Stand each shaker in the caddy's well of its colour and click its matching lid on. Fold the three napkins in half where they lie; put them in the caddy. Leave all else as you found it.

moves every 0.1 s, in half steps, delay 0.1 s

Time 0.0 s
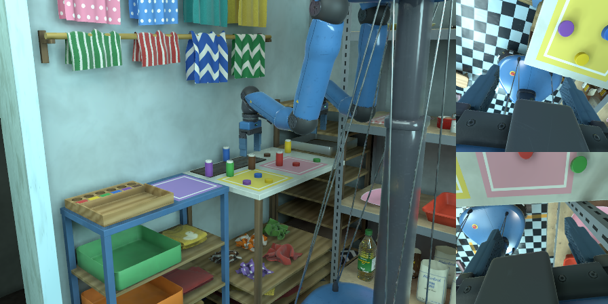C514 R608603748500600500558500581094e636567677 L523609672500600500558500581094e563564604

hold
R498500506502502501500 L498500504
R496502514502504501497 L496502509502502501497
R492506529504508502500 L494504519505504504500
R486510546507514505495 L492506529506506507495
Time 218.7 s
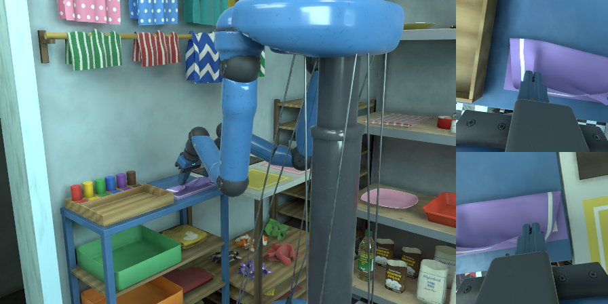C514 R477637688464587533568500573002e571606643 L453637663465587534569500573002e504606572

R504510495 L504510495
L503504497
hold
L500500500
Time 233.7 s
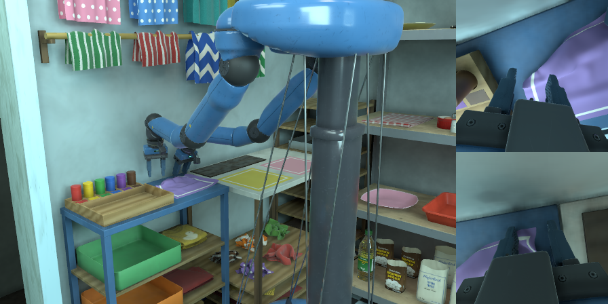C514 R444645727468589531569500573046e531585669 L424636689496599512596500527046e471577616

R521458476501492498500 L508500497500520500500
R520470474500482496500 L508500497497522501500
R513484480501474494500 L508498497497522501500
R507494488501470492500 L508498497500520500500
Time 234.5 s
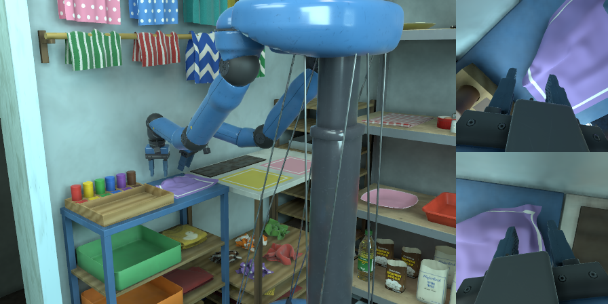C514 R450637720467592520541495591046e537590666 L427636688500599511600501495046e472579615

R507502488500468491500 L508498497498520499500
R508502486500468491500 L508498497500522500500
R508500486500468491500 L509500495500522500500
R510500487500468489500 L507500494500522500500
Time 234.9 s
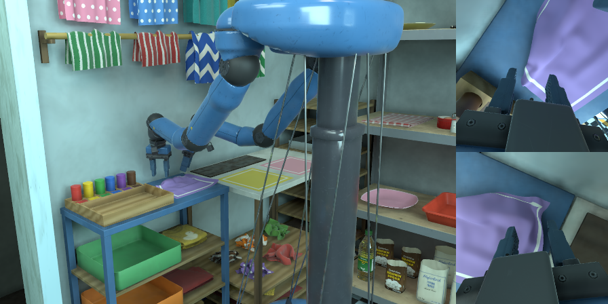C514 R451637717469594512516493598046e537589667 L429636687502599511598501478046e472580614

R510500487502468490500 L506498496498522499500
R508500486501468492500 L505498498498520499500
R507500488500468491500 L505500498500520500500
R507500488500468491500 L506500496499522502500
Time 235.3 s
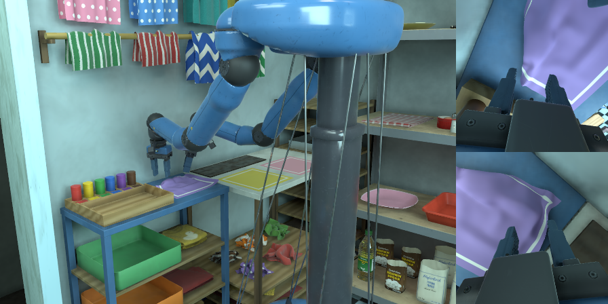C514 R453637714474596506491492599046e536589668 L430635686504599510593500463046e472580614

R510500487500468491500 L506500496499520502500
R510500487500468491500 L505500498500520500500
R509500489500468491500 L505500498498522499500
R509500489500470491500 L505498498498522499500
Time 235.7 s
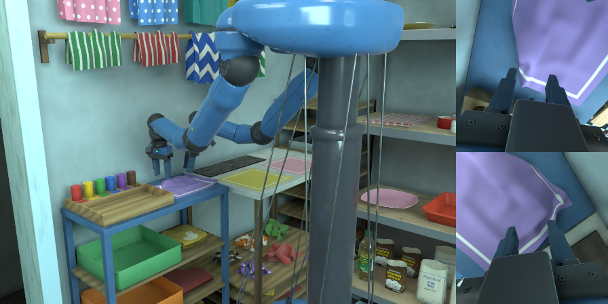C514 R455638712480598499466493594046e535587669 L431636686505600509585501448046e473580614

R509500489501470492500 L505500498500520500500
R510500487501468492500 L507500499500520500500
R510500487500466491500 L514502497500518500500
R509500489500468491500 L522502499500514500500
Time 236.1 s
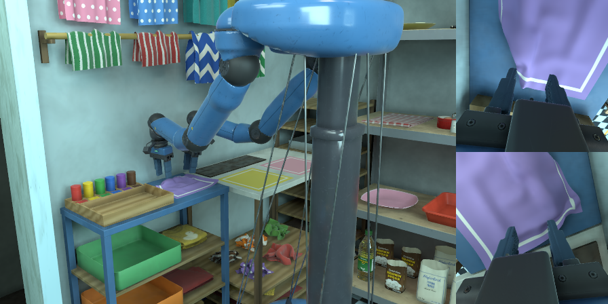C514 R457638709487599496443496582046e533586669 L433636685506600507576500435046e473580614

R508500491500474491500 L529506504
R506500492501480494500 L531508509500502500500
R504498495502488496500 L525508509
R503500497501494498500 L515506506
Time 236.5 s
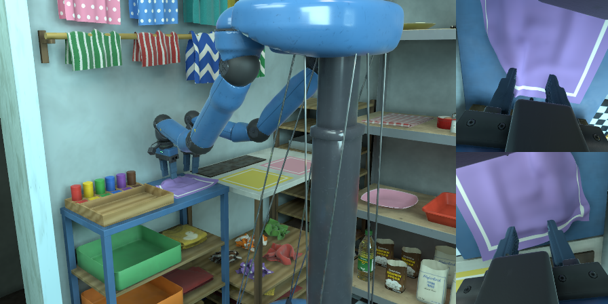C514 R459638707493600494429499571046e531584669 L439637686506600507573500431046e476582614

R501500498500496500500
hold
hold
R500504500 L501504498
R500508500 L503508499
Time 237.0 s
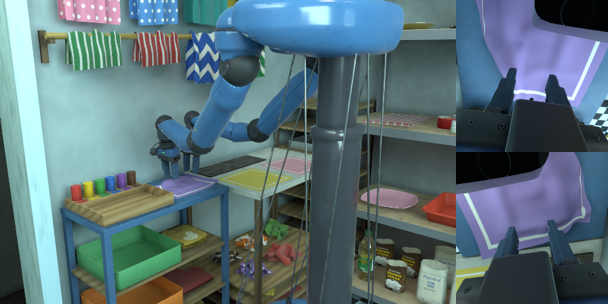C514 R459638707494600494427500569046e531585669 L440638687506600507573500431046e477582614

R502516501 L502516501
R502524501 L500524500
R500526500498500499500 L500526500
R500526500 L501526498
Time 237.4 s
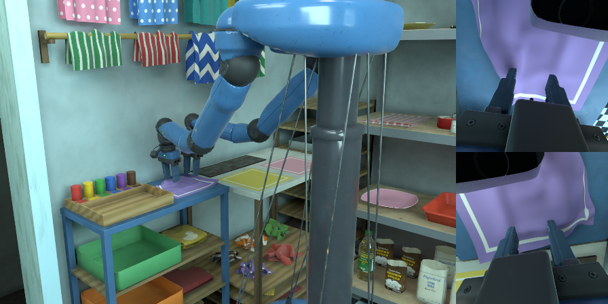C514 R459642707494600494427500569046e531585669 L440642687506600507573500431046e477582614

R500526500 L500526500499500502500
R502526501 L500526500
R500518500 L500518500
R500510500 L500510500
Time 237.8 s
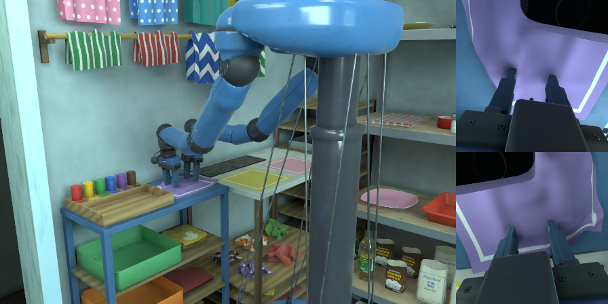C514 R459648707494600493427501569046e531584670 L440648687506600506573500431046e477582615

L500504500
hold
R500504500
R500504500500500500493 L501504498500500500493
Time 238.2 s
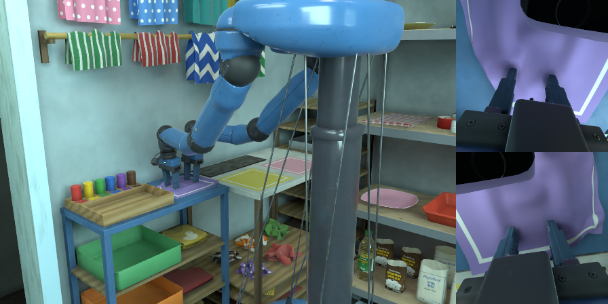C514 R459649707494600494427500569046e531584670 L440649687505600506573500431046e477582615

hold
hold
L500504500499500497504
hold
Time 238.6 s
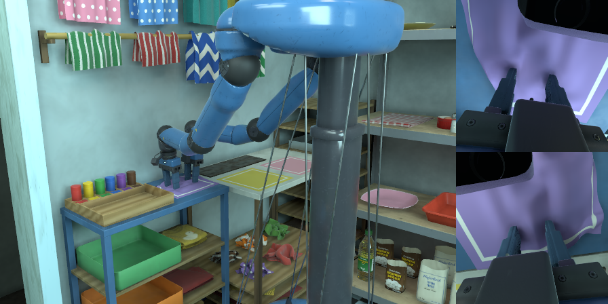C514 R459649707494600494427500569039e531584670 L440649687505600506573500431042e477582614

hold
R500504500498500499493 L501504498500500500493
hold
R501504498500500500500
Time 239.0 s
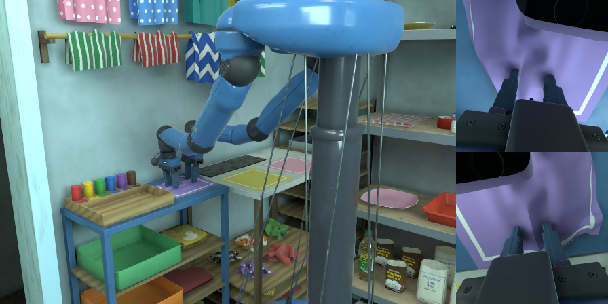C514 R459649707494600493427500569032e531584670 L440649687505600507573501431039e477582615

hold
hold
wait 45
R501504498498500499493 L501504498500500500493
hold
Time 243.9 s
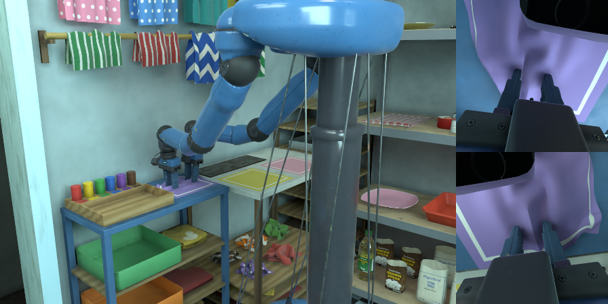C514 R459649707494600494427500569032e531584670 L440649687505600507573501431032e477582615

hold
hold
L500504500498500499497
hold
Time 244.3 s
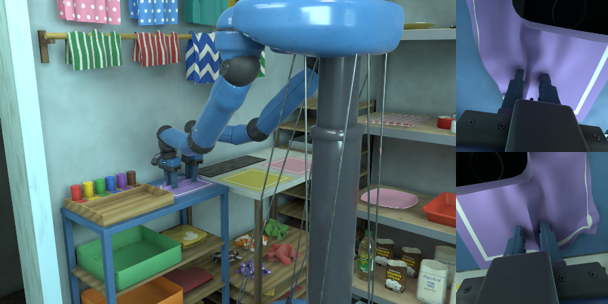C514 R459649707494600493427500569025e531584670 L440649687505600506573500431023e477582614

R501504498500500500497
R501504498500500500492 L501504498501500498495
hold
hold
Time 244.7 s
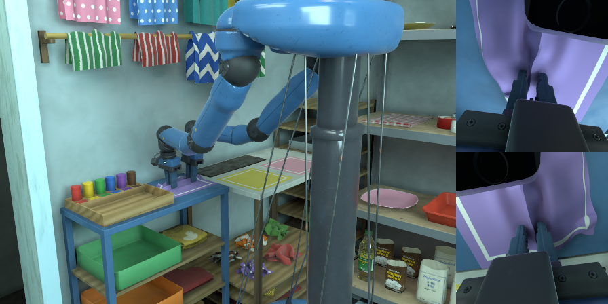C514 R459649707494600494427500569018e531584669 L440649687506600506573500431018e477582615

R502504501498500499493 L501504498500500500493
hold
hold
hold
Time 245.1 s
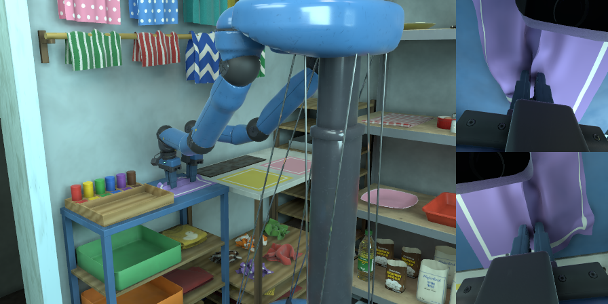C514 R459649707494600493427500569011e531584670 L440649687506600507573501431011e477582614

R500504500500500500496 L501504498498500499496
hold
R503504499500500500497
hold
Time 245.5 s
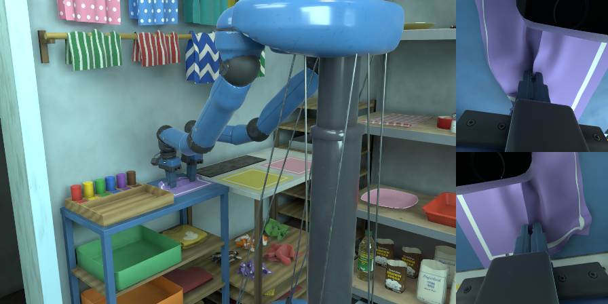C514 R459649707494600494427500569002e531584670 L440649687506600506573500431005e477582615

R501504498498500499505
L500504500500500500495
hold
hold
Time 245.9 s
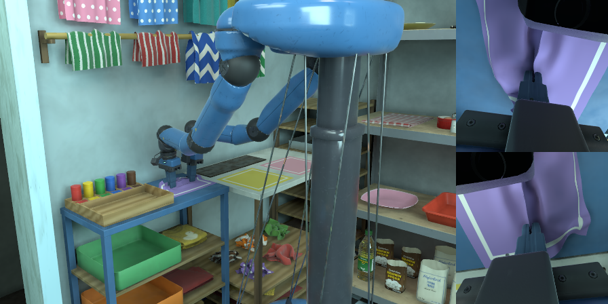C514 R459649707494600493427500569002e531584670 L440649687505600506572500431002e477582615

hold
R500504500500500500495
hold
hold
hold
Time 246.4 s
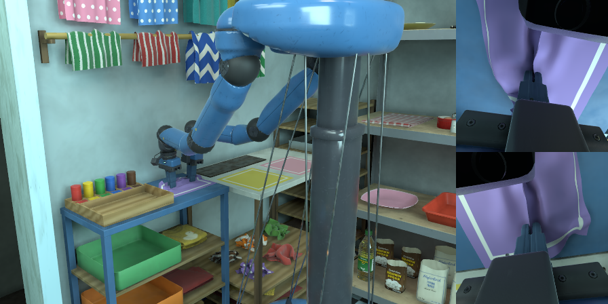C514 R459649707494600494427500569003e531584670 L440649687505600506572500431002e477582615

hold
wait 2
R500500500 L501500498
R500496500 L500496500
R500486500 L498486499
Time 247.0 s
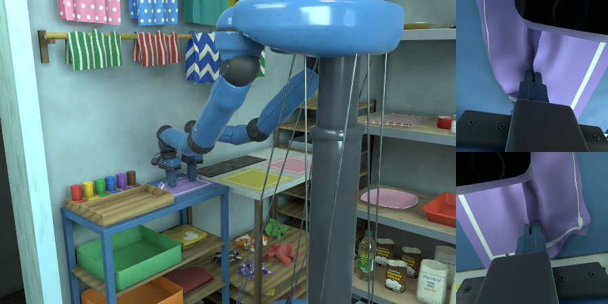C514 R459649707494600493427500569002e531584670 L440649687506600506572500431002e477582615

R500476500 L498476499
R500470500 L500470500
R500464500 L500464500
R499462502 L499462502
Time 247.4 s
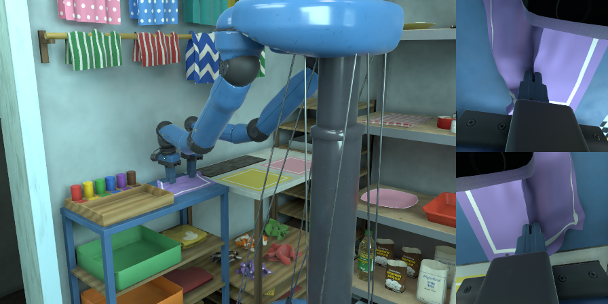C514 R459643707494600493427500569002e531584670 L440643687506600506573500431002e477582614

R499462502 L499462502
R499462502 L499462502
R498460499 L499462502
R498460499 L497460501
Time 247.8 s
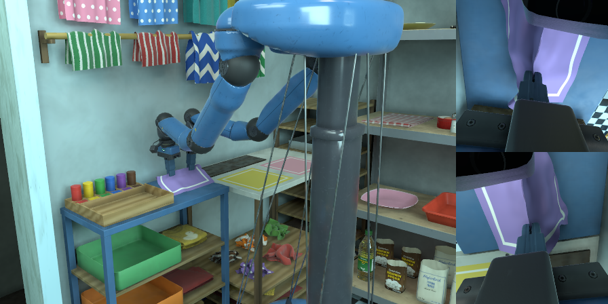C514 R459635708494600493427500569002e531584670 L440635687506600506572500431002e477582615

R497462501501500498500 L497460501
R499462502 L497462501501498498500
R499462502 L500464500
R499462502 L500462500
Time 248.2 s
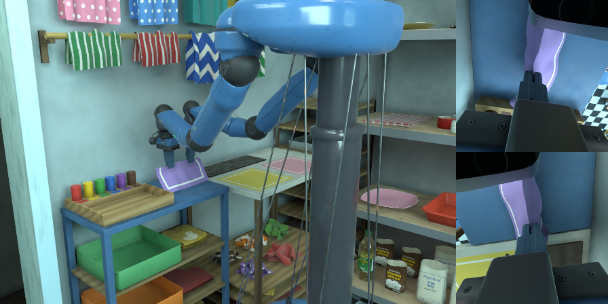C514 R458626708494600494427500569002e529582671 L439626688506600507573500432002e476580616

R500464500 L499462502
R500468500 L499468502
R500476500 L500476500
R497484501 L500484500
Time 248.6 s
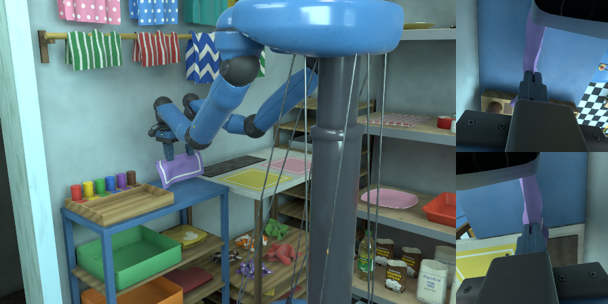C514 R458619708494600494427500569002e528581672 L439619688506600507573500432002e475579617

R500490500 L500490500
hold
R500498500
hold
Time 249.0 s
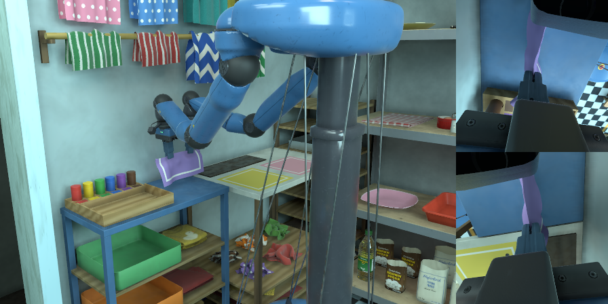C514 R458617708495600494427500569002e527580672 L439617688506600507573500432002e475578617

hold
hold
hold
hold
R497500503501500503500 L497498503501500503500
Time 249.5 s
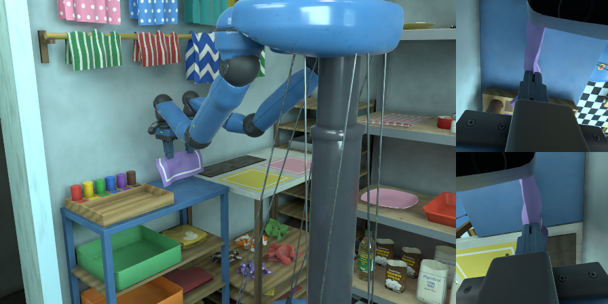C514 R458617708495600494427500569002e527580672 L439617688506600507573500432002e475578617

R493500506504500506500 L492498508503500503500
R488498512509500508500 L485498513508502508500
R481498518512500512500 L481498518511502514500
R479500519516500518500 L481500518516500518500
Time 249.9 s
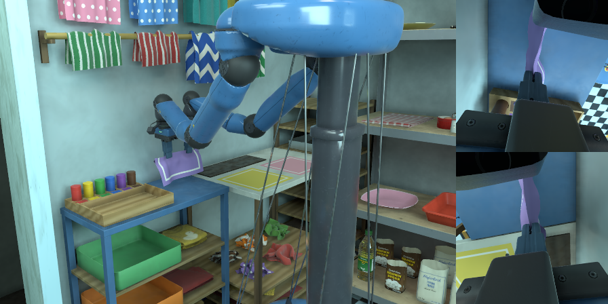C514 R456617710490599498427493569002e527580672 L436617690502599511572506431002e475578618

R485504515519500521500 L485504515520500520500
R500508500516500518500 L500508500516500518500
R515512487511500514500 L515512487511500514500
R521516481509500508500 L520514480509500510500
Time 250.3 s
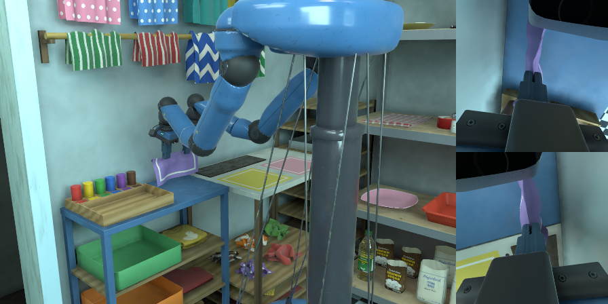C514 R454618712476597510430476567002e532586668 L435618692489597522570524433002e478584613

R522516479508500506500 L522514479508500508500
R520516478506502507500 L522516479507500505500
R521518481504500506500 L520518480505500504500
R521518481505500504500 L520518480505500504500
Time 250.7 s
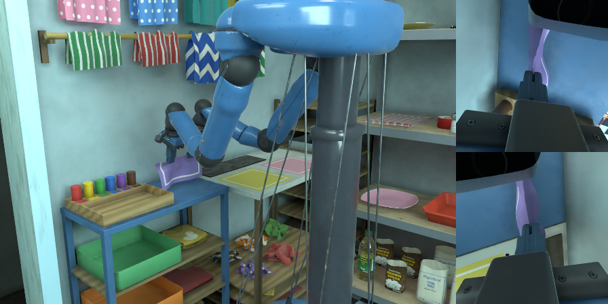C514 R459622707471594515432468566002e540593662 L440622687483595528569531435002e484591605

R520518480505500504500 L521520481504500506500
R520520480506500507500 L521520481506500507500
R519522482508500508500 L519520482508500508500
R519522482506500507500 L517522481506500507500
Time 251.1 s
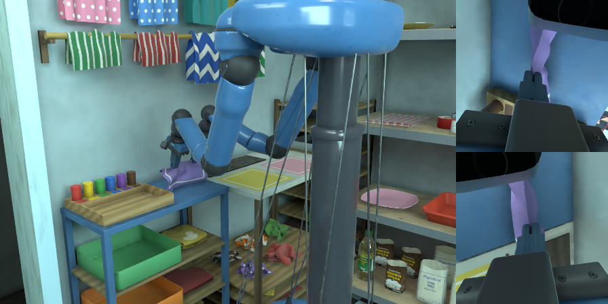C514 R463626703467592519433462564002e548598657 L444626683479593532567537436002e490597598

R518522484506500507500 L518522484507500505500
R518522484507500505500 L518522484507500505500
R517522481505500504500 L519522482504500506500
R517522481504500506500 L519522482504500506500
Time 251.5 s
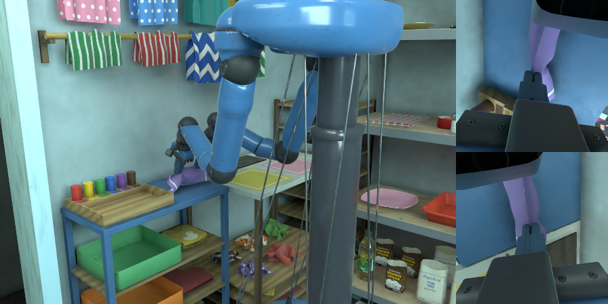C514 R467631699463590524435457562002e556602652 L448631679475590536565543438002e495601590

R518522484506500507500 L518522484507500505500
R518522484507500505500 L518522484507500505500
R519522482507500505500 L518522484506500507500
R518520484506500507500 L519520482508500508500
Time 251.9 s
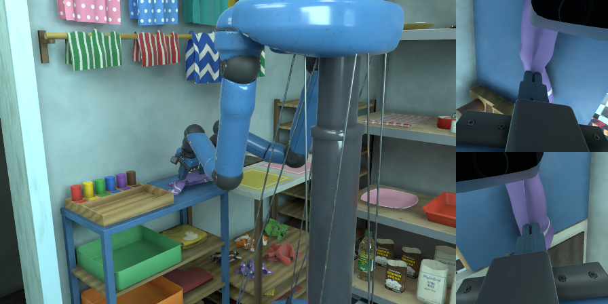C514 R471636695459587527437451560002e564605647 L452636676471587539563548440002e499604582

R518520484507500509500 L519520482508500508500
R519522482508500508500 L519520482506500507500
R519522482507500505500 L519522482505500504500
R519520482504500506500 L519522482507500505500
